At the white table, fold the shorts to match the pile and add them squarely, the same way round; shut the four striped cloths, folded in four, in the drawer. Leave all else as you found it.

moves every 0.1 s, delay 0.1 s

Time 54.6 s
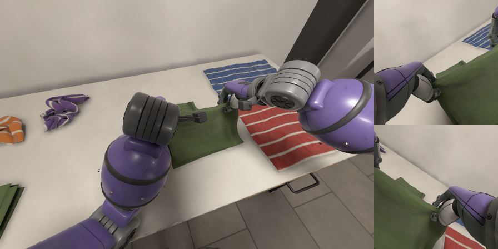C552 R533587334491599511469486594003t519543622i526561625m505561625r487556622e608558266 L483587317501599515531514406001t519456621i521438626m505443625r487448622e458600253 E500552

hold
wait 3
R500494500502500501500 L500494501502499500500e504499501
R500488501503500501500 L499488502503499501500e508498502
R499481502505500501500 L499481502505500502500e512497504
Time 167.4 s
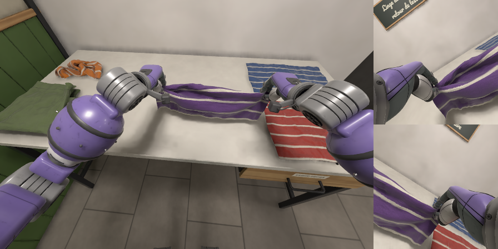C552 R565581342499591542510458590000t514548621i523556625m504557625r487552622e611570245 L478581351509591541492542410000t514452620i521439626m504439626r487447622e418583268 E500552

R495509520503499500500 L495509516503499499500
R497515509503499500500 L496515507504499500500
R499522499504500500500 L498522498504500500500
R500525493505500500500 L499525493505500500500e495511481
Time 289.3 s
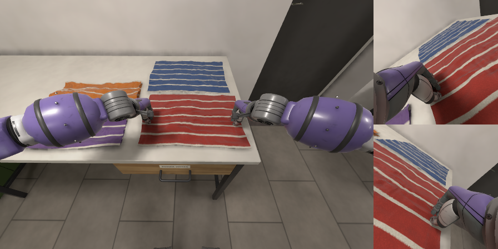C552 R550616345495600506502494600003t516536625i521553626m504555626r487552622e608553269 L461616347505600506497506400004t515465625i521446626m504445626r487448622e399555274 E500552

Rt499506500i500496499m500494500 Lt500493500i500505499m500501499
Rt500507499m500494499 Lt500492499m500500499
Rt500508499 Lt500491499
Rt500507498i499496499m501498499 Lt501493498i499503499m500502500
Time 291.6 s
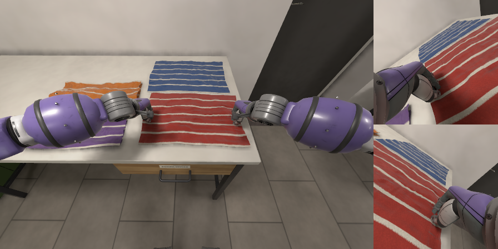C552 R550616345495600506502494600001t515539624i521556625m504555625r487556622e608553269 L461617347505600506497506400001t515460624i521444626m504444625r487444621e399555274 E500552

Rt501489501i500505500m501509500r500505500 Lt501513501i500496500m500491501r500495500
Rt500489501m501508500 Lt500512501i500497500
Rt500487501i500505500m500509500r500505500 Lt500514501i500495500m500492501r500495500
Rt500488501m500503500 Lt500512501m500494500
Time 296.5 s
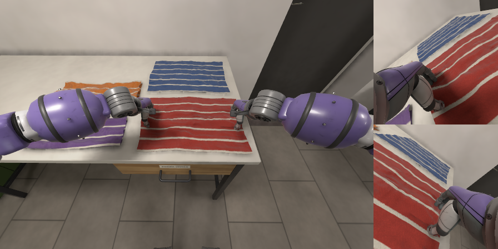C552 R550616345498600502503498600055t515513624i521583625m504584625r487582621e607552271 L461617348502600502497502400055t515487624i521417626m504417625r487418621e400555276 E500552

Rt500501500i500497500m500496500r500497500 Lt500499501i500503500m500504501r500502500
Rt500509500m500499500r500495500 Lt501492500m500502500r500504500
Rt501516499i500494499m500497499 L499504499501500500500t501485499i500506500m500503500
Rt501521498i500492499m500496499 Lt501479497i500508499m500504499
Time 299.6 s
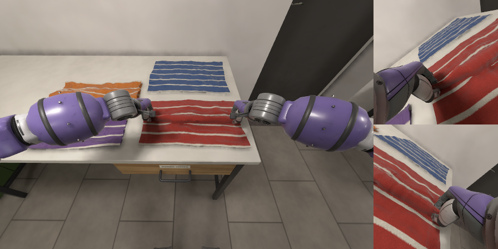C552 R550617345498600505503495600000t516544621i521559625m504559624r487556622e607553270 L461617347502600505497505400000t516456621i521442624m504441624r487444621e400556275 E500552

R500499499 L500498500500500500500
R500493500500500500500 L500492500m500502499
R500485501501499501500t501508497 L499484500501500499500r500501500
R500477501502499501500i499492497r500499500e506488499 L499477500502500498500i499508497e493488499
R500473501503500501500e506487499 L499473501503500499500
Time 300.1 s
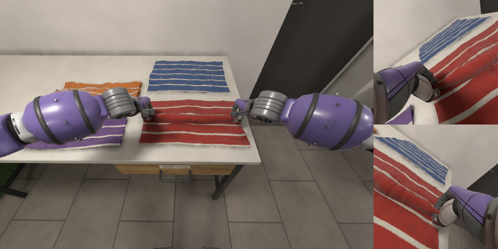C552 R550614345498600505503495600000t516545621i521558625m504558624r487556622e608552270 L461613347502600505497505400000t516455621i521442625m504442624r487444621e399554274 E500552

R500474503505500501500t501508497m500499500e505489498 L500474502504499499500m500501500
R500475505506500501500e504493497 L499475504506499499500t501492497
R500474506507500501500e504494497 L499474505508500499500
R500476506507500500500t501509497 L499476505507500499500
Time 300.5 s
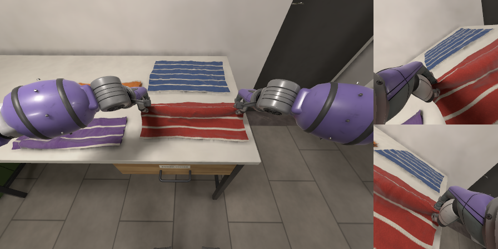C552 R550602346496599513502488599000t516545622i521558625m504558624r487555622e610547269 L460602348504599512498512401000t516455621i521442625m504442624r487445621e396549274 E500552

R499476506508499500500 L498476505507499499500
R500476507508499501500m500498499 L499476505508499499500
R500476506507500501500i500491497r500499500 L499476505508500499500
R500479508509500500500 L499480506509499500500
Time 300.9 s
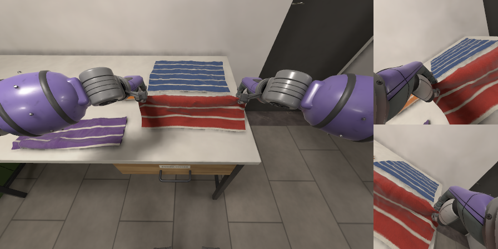C552 R550591349495597524502477597000t516545622i521559625m504558624r487555622e612545268 L460591351505597523499523403000t516455621i521442625m504443624r487445621e394547272 E500552

R499486510510499500500 L499486507510499500500
R500494509510499500500m500498500 L499493506510499500500
R500499506511500500500 L499498504510499500500
R500509500510500500500 L500510499510499500500
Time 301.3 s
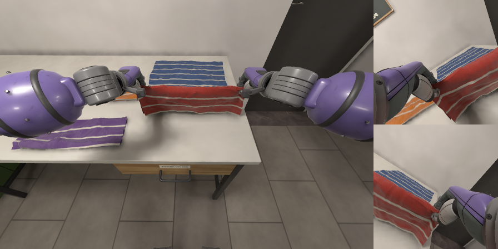C552 R550584354495593537501463593000t516545622i521558625m504558624r487555622e612545267 L459584354505593537501537407000t516455621i521442625m504443624r487445621e393548271 E500552

R500519495510500500500t501509496i499490497e502512491 L500520494510499500500e498514490
R500524488509500500500 L500524488509500500500e497514488
R500522483507500500500r500499500 L500522483507500500500
R501519480506500500500t501510496m500498499 L499520480506500500500
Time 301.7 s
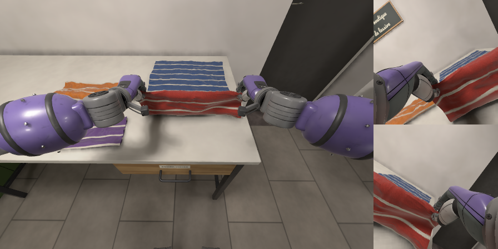C552 R550592351495586551501449586000t516545622i521558625m504557624r487555622e614552261 L459592351505586551501551414000t516455621i521442625m504443624r487445621e392555266 E500552

R500518479506500500500 L499518479506500500500
R500518479505500500500 L500518479506500500500
R500517480505500500500 L500517480505499500500
R500517480506501500500 L500517480505499500500
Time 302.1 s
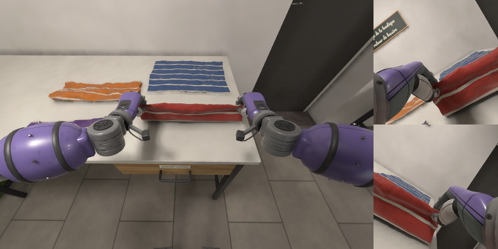C552 R550598344495582557501443582000t516545622i521558625m504557624r487554622e615555257 L459598344505582558501558418000t516455621i521442625m504443624r487445621e391559261 E500552

R500518479506501500500 L500518479506500500500
R500517479505500500500 L500517478505500500500e498508488
R500515478505500500500 L499515477505500500500e498506490
R500514477505500500500 L500513477505500500500
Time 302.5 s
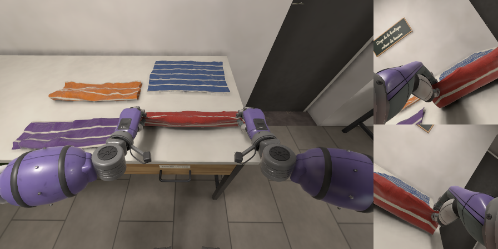C552 R550606335495577564502436577000t516545622i521558625m504557624r487554622e615560251 L459606335504577564502564423000t516455621i521442625m504443624r487445621e391564255 E500552

R500513476504500500500e501505491 L500513476504500500500
R500512477504500500500e501503492 L500512477504500500500
R500512476504500500500 L500512477504500500500
R500510480503500500500 L500510481503500500500
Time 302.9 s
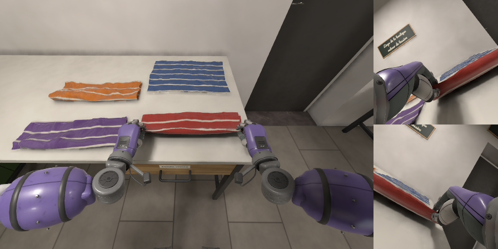C552 R550611325495572569502431572000t516545622i521558625m504557624r487554622e615562247 L459611324505572569502569428000t516455621i521442625m504443624r487445621e390567250 E500552

R500508486502500500500 L500508485502500500500
R500505492 L500505492
L500502497501500500500
L500500500
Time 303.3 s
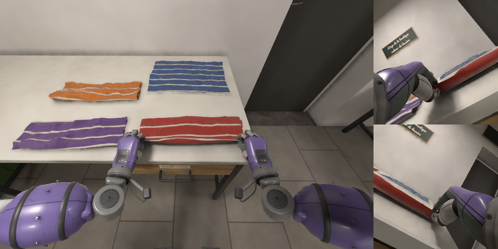C552 R550614318495570572502428570000t516545622i521558625m504557624r487554622e615565244 L459614318505570572502572430000t516455621i521442625m504443624r487445621e390569247 E500552

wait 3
Lt501492497
R501500500t501507497i500492497r500501500 Lt501495498i500507498r500499500
R501499500t500498500i500497499m500501500r500503500 L500499500t500503501i500502500m500499501r500497500
Rt499489502i500503500m500504501r500508500 Lt499511502i500497500m500496501r500494500
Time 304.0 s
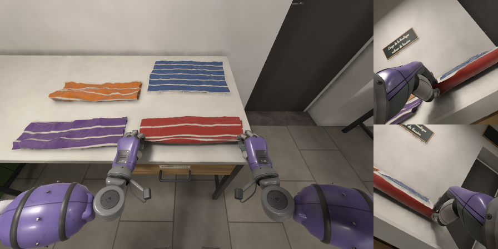C552 R550614318495570572502428570000t516545622i521558625m504557624r487554622e615564244 L459614318505569572502572431000t516455621i521442625m504443624r487445621e391570247 E500552

R500499499t499488502i500504500m500505501 L500499499t499512502i500496500m500496501r500494500
Rt499490502 L500499499t499510502
Rt500496501 Li500497500m500498500r500497500
Rt500496500i500503500m500503500r500504500 Lt500504500i500497500m500497500r500497500
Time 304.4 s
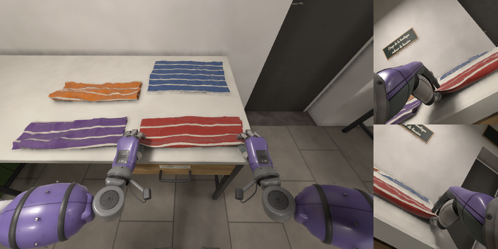C552 R550614318495570572502428570013t515533624i521561625m504561625r487561622e616564244 L459614318505569572502572431013t515467624i521439625m504439625r487438621e390569247 E500552

R500499500t500499500i500501500m500501500r500502500 Lt500502500m500498500r500498500
Rt500495500i500505500m500505500r500505500 L500499500t500505500i500496500m500495500r500496500
R501499499
hold
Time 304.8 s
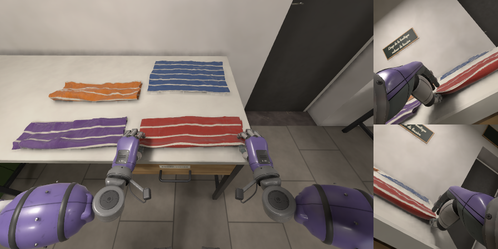C552 R550614318495570572502428570019t515530624i521564625m504564625r487565622e616564244 L459613318505569572502572431020t514471624i521435625m504435625r487435621e390569247 E500552

L499499499t501502500i500498500r500498500
R507498498498500500500t500497500i500503500m500503500r500503500 L493497497497500500500t501503500i500497500m500498500r500497500
R515495495494500500500t500498500i500501500m500501500r500502500 L485496494493500500500t500502500
R520493492492500500500t500495500i500504500m500504500r500504500 L480494492492500500500t500504500i500496500m500496500r500496500
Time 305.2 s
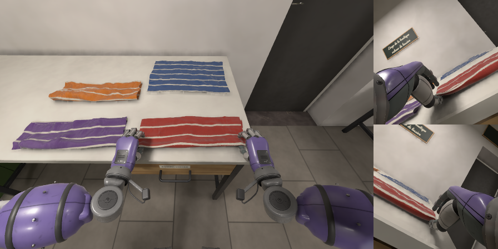C552 R551613317495571571502429571026t515526624i521568625m504568625r487568622e617563243 L458613317505570571502571429028t515475624i521432625m504432625r487431621e389568246 E500552

R521493492491500500500t500498500i500502500m500501500r500501500 L480493493491500500500t500502500i500498500m500498500r500498500
R517489500490500500500t500495500i500505500m500505500r500504500 L484489500490500500500t500504500i500496500m500496500r500496500
R510485509490500500500t500498500i500502500m500502500r500502500 L490485509490500500500t500502500i500498500m500498500r500498500
R505483514490500500500t501496500i500504500m500505500r500505500 L494483514490500500500t500504500i500496500m500496500r500496500
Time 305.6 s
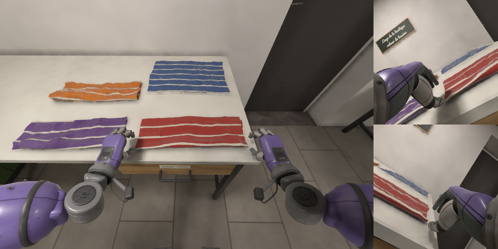C552 R560610315495579561502439580034t514522624i521571625m504571625r487572622e622551239 L450610315505579561502561420035t515478624i521428625m504428625r487428621e383558242 E500552

R504481516489500500500t501498500i500501500m500501500r500502500 L496481516489500500500t500502500i500498500m500498500r500498500
R504480516489499500500t500496500i500504500m500504500r500504500 L497480516489501500500t500504500i500496500m500496500r500496500
R503480516489499500500t500498500i500501500m500501500r500501500 L497481516489501500500t500502500i500498500m500498500r500498500
R503484514491500500500t500496500i500503500m500503500r500503500 L497484514491500500500t500503500i500497500m500497500r500497500
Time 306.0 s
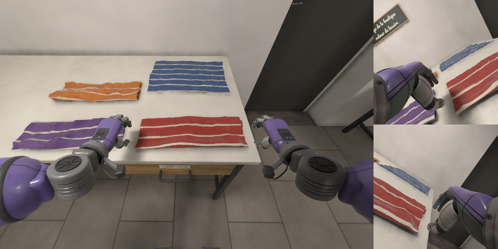C552 R561602321495588547501453588041t515519624i521575625m504575625r487576622e624544239 L448602321505588547501547412042t515481624i521424625m504424625r487424621e380550244 E500552

R502489510493500500500 L498488510493500500500
R501494505496500500500t500498500 L499493505496500500500
R500497502
hold
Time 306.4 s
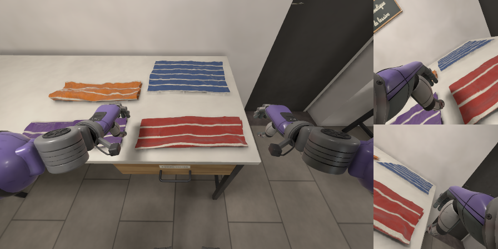C552 R562597325495592538501462593047t515515624i521578625m504578625r487578622e624541241 L447597325505592538501538407047t515484624i521422625m504422625r487421621e380547247 E500552

hold
R498500509499500500500i500501500m500501500r500501500 L501500509498500500500t500501500e502498508
R497499520497500500500t500499500i500502500m500502500r500502500 L501499520497500500500t500502500i500499500m500499500r500499500
R496498532495500499500e491507526 L502498533496500501500
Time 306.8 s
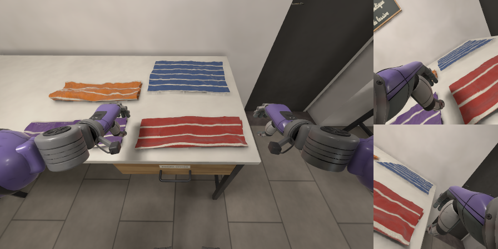C552 R562597327495593537501463593048t515515624i521578625m504578625r487579622e624542243 L447597326505593537501537407048t515484624i521422625m504422625r487421621e381546249 E500552

R494498541494500499500t500498500i500502500m500502500r500502500e487508534 L502498541494500501500t500502500i500498500m500498500r500498500
R493497545494500499500e484508537 L502497545494500501500
R493497544494500499500t500498500i500502500m500502500r500502500e482506536 L502496545494500501500t500502500i500498500m500498500r500498500
R493497544494500499500t500498500e480505535 L503497544494500501500
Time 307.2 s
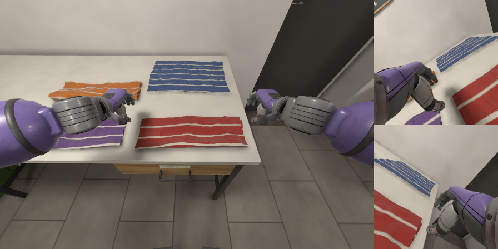C552 R560596342496596529500471596052t515514624i521580625m504581625r487581622e618545256 L448596342504596529501529404052t515486624i521420625m504420625r487419621e386547259 E500552

R493497545494500499500t500498500i500502500m500502500r500502500e477502536 L503497545494500501500t500502500i500498500m500498500r500498500
R493498544494500499500t500498500e475498536 L502498543494500501500
R493497543494500499500i500502500e473498534 L502497543494500501500t501502500m500498500r500498500
R495497535495501499500e476499527 L502497535495500501500
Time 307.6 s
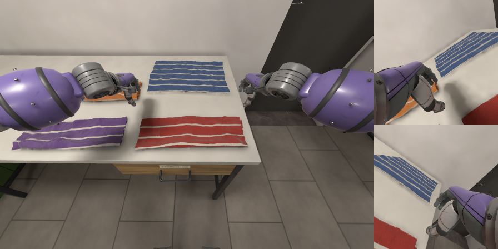C552 R556595361497598519500481598056t515511624i521582625m504583625r487583622e608546272 L449595361502598519500519402055t514488624i521418625m504418625r487417621e395547273 E500552

R497498525497501499500e482499519 L502498525497500500500
R499499512 L500499512
hold
R500500500 L500500500
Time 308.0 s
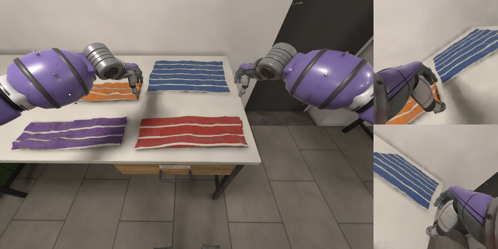C552 R555594372498599514500486599057t515511624i521583625m504583625r487583622e600545280 L450594372502599514500514401057t515490624i521418625m504417625r487416621e402545281 E500552

hold
B501500500
B508500500
B520499500
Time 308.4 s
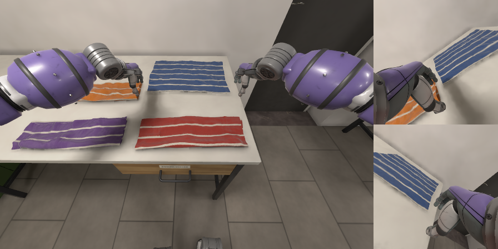C552 R555594373499599514500486599057t515511624i521583625m504583625r487583622e600546281 L450594372502599514500514401057t515490624i521418625m504417625r487416621e403546281 E500552

B535499500
L500503504 B547498500
B555498500
B559498500
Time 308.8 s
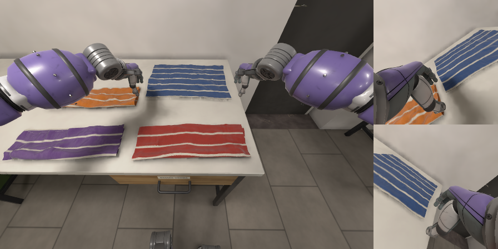C552 R555594373499599514500486599057t515511624i521583625m504583625r487583622e600546281 L450594372502599514500514401057t515490624i521418625m504417625r487416621e402546282 E500552

B559498499
B557498499
B549498500
B538498500
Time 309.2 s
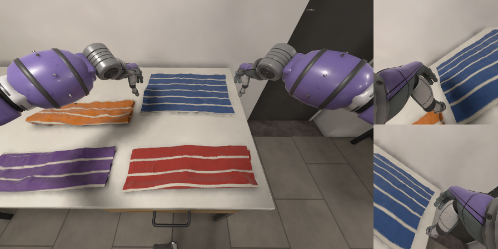C552 R555594373499599514500486599057t515511624i521583625m504583625r487583622e600546280 L450594372502599514500514401057t515490624i521418625m504417625r487416621e402546281 E500552

B523499500
B509500500
hold
hold
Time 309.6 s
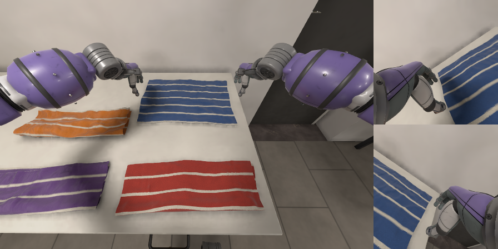C552 R555595372499599514500486599057t515511624i521583625m504583625r487583622e600545280 L450595372502599514500514401058t515490624i521418625m504417625r487416621e402545280 E500552

hold
hold
hold
hold
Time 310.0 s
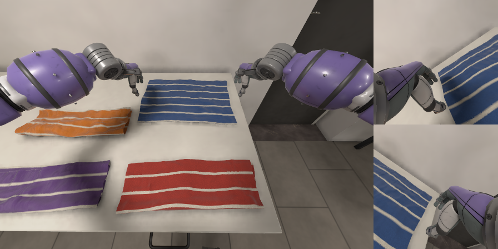C552 R555594373499599514500486599057t515511624i521583625m504583625r487583622e600546280 L450594372502599514500514401058t515490624i521418625m504417625r487416621e402546281 E500552

hold
R495506503498500500500 L502506504498500500500
R489512507497501500500 L504512509497501500500
R482519512495501500500 L506519515495501500500
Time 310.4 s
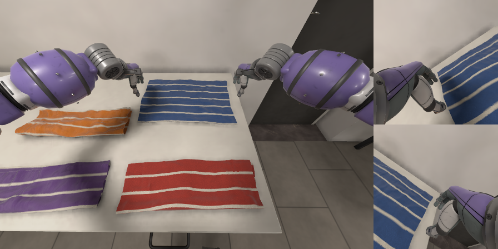C552 R553596373499599512500488599057t515511624i521583625m504583625r487583622e599546282 L450596374502599512500512401058t515490624i521418625m504417625r487416621e403546282 E500552

R478524515493501500500 L506524518493501500500
R480528514494501500500 L506528517494501501500
R483529511495501500500 L505529514495501501500
R491525505 L503525508
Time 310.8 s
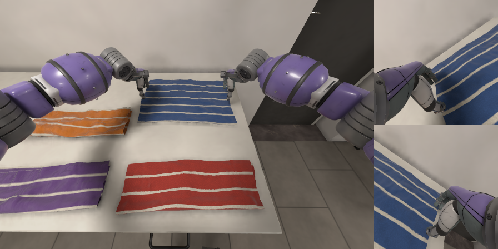C552 R545607379499600503502497600057t515511624i521583625m504583625r487583622e587550289 L453607380502600503498503400058t515490624i521418625m504417625r487416621e413549288 E500552

R497519501 L501519503
R500511500 L500511500
hold
R500500500
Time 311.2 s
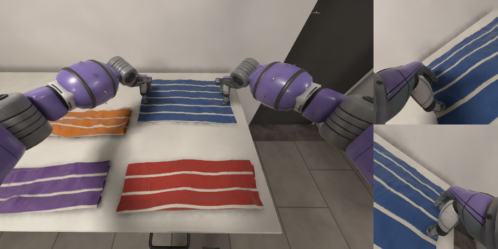C552 R543614380499600502502498600057t515511624i521583625m504583625r487583622e582553290 L453614381502600502498502400058t515490624i521418625m504417625r487416621e418552290 E500552

hold
R501501500 L500501500
R500503500 L500503500
R500506500 L500506500
R500508500 L500508500
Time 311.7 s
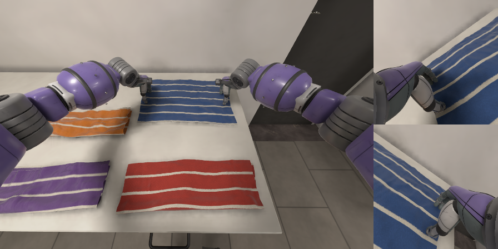C552 R543615380499600502502498600057t515511624i521583625m504583625r487583622e582554290 L453615382502600502498502400058t515490624i521418625m504417625r487416621e419553290 E500552

R500507500 L500508500
R500504500
L500504499
hold
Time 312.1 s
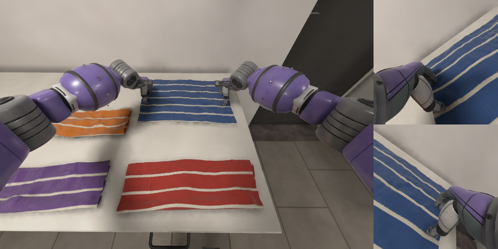C552 R543616380498600502502498600057t514511624i521583625m504583625r487583622e581555291 L453616382502600502498502400057t515490624i521418625m504416625r487416621e420554290 E500552

R500504500500500500500t501499500
Rt501501500i500499500r500498500 Lt500499500i500501500m500502500r500502500
Rm500499500r500499500
Rt501503500i500497500m500497500r500497500 Lt500497500i500503500m500502500r500503500
Rt501505500m500499500r500495500 Lt501496500i500502500r500506500
R501504500501500500500t502512500i499494500m500498500 Lt501489500i500505500m500502500
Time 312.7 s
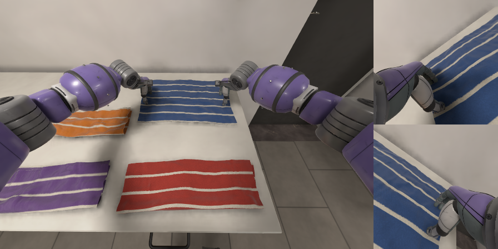C552 R543616380498600502502498600056t514511624i521582625m504582625r487582622e581555291 L453616382502600502498502400056t514489624i521419625m504418625r487418621e419554290 E500552

Rt502518498i499491499m500496499r500497500 Lt502483499i500508500m500504500
Rt502519497i500491499m500495499r500497500 Lt501481498i499509500m500506500r500502500
R500504501t501515497i500492499m500493499r500495500 Lt501485497i499509499m500507499r500504500
R500503501501500500500t501510498i500493499m500493500r500494500 Lt501489498i500508499m500508499r500507500
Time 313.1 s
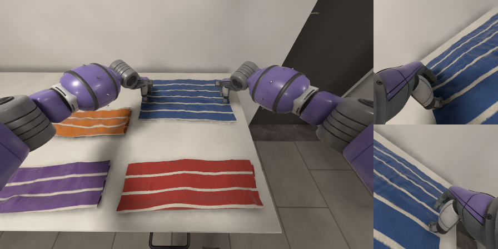C552 R543616380498600502502498600034t516526623i521573624m504578624r487577622e582555290 L453616382502600502498502400036t516475623i521427625m504421625r487423621e419554290 E500552

Rt500507499i500494499m500494500r500494500 Lt500492499i500507499m500507500r500507500
Rt500505499i500495499m500495500r500495500 Lt500494499i500506499m500506500r500506500
Rt500505500i500496500m500495500r500496500 Lt500495499i500505499m500506500r500505500
R500502499500500500500t500504500i500496500m500495500r500496500 L499502500500500500500t500495499i500505499m500505500r500505500
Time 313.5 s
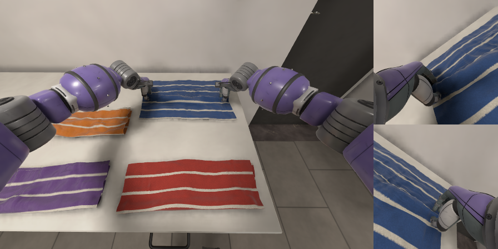C552 R543617380498600503502497600016t516536621i521565623m504571624r487569622e582555290 L453617382502600503498503400015t516463621i521436624m504430624r487431621e419554290 E500552

Rt500504500i500496500r500497500 Lt500496499i500504500m500504500r500504500
Rt500504499i500496499m500496500r500496500 Lt500496499i500503500m500503500r500503500
R501502500500500500500t500504499i500496499m500496500r500496500 L500502499500500500500t500496499i500504500m500503500r500503500
Ri500497500m500496500r500496500 Lm500503500r500503500
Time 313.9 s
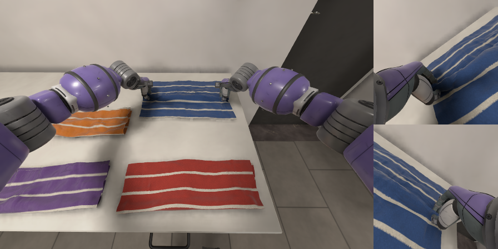C552 R543617380498600504502496600007t516541621i521560623m504566623r487565622e582555290 L453617382502600503498503400006t516459620i521441623m504436624r487437621e419554290 E500552

Rt500503499i500497500 L499502499501500500500t500496499i500504499m500503500r500503500
R500501499501501500500t500504499i500497500m500497500r500498500 Lt500495499i500504499m500503500r500503500
Ri500497499r500498500 Li500504499m500503500
R500502500500500500500t500505499i500496499m500497500r500498500 Lt500495499i500505499r500502500
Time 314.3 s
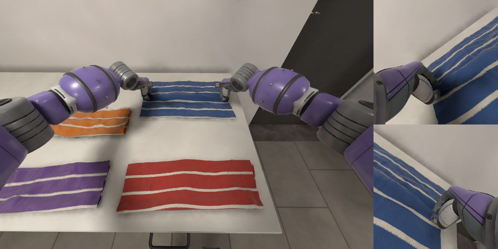C552 R543617380498600505502495600003t516542620i521558623m504562623r487561622e582555290 L453617382502600504498505400002t516458621i521442624m504439624r487440622e418554289 E500552

Rr500498500e500497501 Lt500494498m500503499r500502500
Rt500505498m500498500 Li500506498
Rt500506498i500495499m500497500r500498500 Lt500493498r500502500
Lm500502500
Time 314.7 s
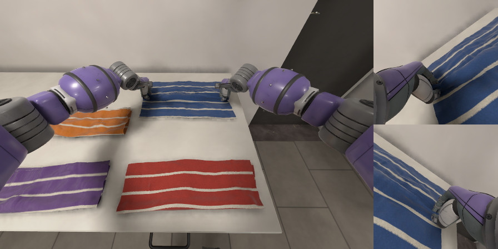C552 R543617380498600505502495600001t516543621i521558624m504560624r487558622e582555290 L453616382502600504498505400001t516457621i521442624m504441624r487443622e418554289 E500552

hold
Rt500507498i499495499m500497500r500499500 Li499507498
Lm500503499
Rt500508497i500494498r500499500 L500503500t500493497r500501500
Ri500493498m501496499r500498500 Li500508498
Rt501509497 Lt500492497
hold
Rm500497499 Lr500501500
R501501500i500493497r500499500 L500502500500500500500i499508497m500503499
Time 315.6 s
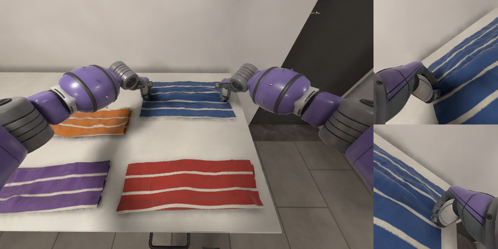C552 R543616380498600505502495600000t516543622i521557625m505557624r487555622e582555290 L453616382502600505498505400000t516457622i521443625m504442624r487445622e418554289 E500552

R501497499500500500500 L500498499
R500491499501500500500t500509497 L500491499501500500500e494493500
R500483499 L499483499t501491497
R500478498502500500500i499492498m500499500 L499479497502499500500
